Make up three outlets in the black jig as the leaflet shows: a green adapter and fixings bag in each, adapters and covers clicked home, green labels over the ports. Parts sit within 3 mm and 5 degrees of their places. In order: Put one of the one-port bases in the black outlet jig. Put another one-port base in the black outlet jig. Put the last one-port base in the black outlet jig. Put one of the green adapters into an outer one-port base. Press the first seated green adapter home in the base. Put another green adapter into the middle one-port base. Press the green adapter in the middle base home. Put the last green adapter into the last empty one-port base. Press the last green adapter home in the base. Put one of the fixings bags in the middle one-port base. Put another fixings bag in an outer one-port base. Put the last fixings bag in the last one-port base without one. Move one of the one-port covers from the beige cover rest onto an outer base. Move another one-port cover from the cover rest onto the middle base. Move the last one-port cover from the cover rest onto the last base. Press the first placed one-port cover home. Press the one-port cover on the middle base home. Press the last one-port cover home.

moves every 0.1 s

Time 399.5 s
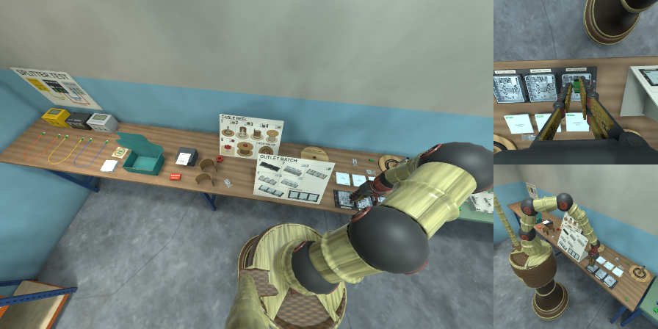C560 R656731327499600499401499514017e609575293

R526530499500502498500
R512525499
R504516500
R500507500501500499500
hold
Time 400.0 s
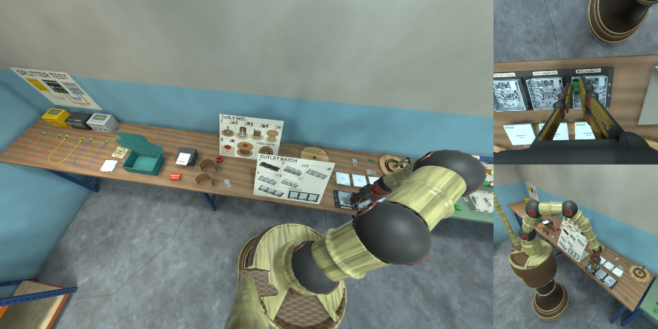C560 R663743327500600500401500516017e616585295

hold
hold
hold
R499500500
R497500501
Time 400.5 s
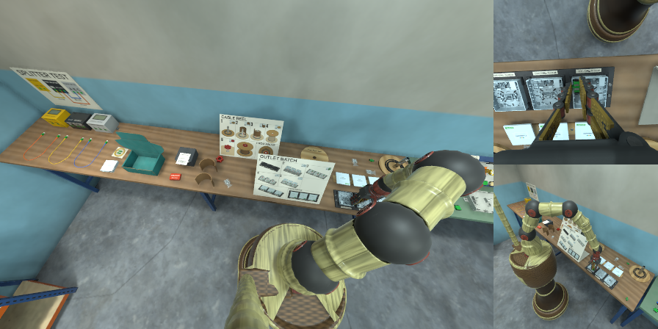C560 R663743327500600500401500516017e616585295

hold
hold
hold
R499501499
R500503499500499500500
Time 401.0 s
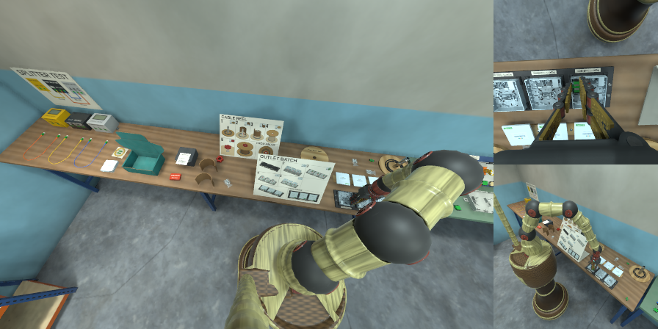C560 R663744327500600500401500516017e617586295

R499504499
R499502499
R499500499
R499500499
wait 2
R499499499
R499497499
